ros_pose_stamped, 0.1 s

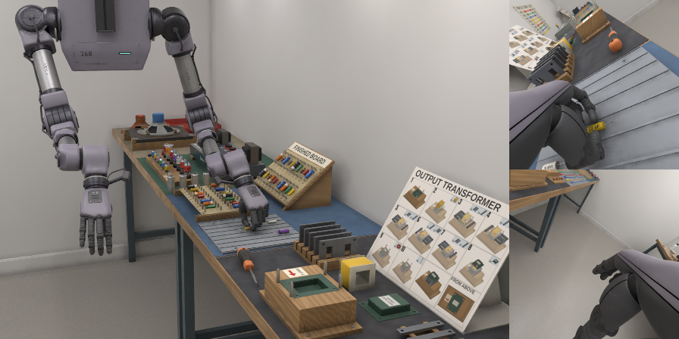R 621 -38 901, 0 -1 -100, 100 0 0, 96, tips 15 -12 123, 26 105 124, 5 106 125, -16 106 122, -40 102 103. L 391 409 811, 0 0 -100, -94 -35 0, 5, tips 16 -32 109, 22 -61 110, 5 -44 74, -11 -40 66, -27 -37 60. Base. Camera 2176 -24 1516, -94 23 -27, 24 97 1
right_pose: {position: {x: 0.6206, y: -0.0383, z: 0.9008}, orientation: {x: 0.707, y: 0.707, z: -0.003, w: 0.005}}
right_gripper: {position: 0.0960}
right_thumb: {thumb_x: 0.0150, thumb_y: -0.0121, thumb_z: 0.1231}
right_index: {index_x: 0.0259, index_y: 0.1054, index_z: 0.1244}
right_middle: {middle_x: 0.0050, middle_y: 0.1063, middle_z: 0.1253}
right_ring: {ring_x: -0.0161, ring_y: 0.1062, ring_z: 0.1217}
right_little: {little_x: -0.0397, little_y: 0.1020, little_z: 0.1032}
left_pose: {position: {x: 0.3912, y: 0.4086, z: 0.8107}, orientation: {x: -0.821, y: 0.571, z: -0.001, w: 0.000}}
left_gripper: {position: 0.0047}
left_thumb: {thumb_x: 0.0156, thumb_y: -0.0324, thumb_z: 0.1087}
left_index: {index_x: 0.0221, index_y: -0.0606, index_z: 0.1097}
left_middle: {middle_x: 0.0050, middle_y: -0.0436, middle_z: 0.0745}
left_ring: {ring_x: -0.0113, ring_y: -0.0399, ring_z: 0.0661}
left_little: {little_x: -0.0270, little_y: -0.0373, little_z: 0.0596}
base: {forward: 0.0000, left: 0.0000, turn_left: 0.000}

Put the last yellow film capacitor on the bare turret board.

right_pose: {position: {x: 0.6207, y: -0.0382, z: 0.9009}, orientation: {x: 0.707, y: 0.707, z: -0.003, w: 0.005}}
left_pose: {position: {x: 0.3911, y: 0.4088, z: 0.8084}, orientation: {x: -0.821, y: 0.571, z: -0.001, w: 0.001}}
left_thumb: {thumb_x: 0.0157, thumb_y: -0.0317, thumb_z: 0.1082}
left_index: {index_x: 0.0220, index_y: -0.0609, index_z: 0.1097}
left_middle: {middle_x: 0.0050, middle_y: -0.0433, middle_z: 0.0751}
left_ring: {ring_x: -0.0113, ring_y: -0.0397, ring_z: 0.0667}
left_little: {little_x: -0.0270, little_y: -0.0366, little_z: 0.0596}
base: {forward: -0.0002, left: 0.0000, turn_left: 0.000}
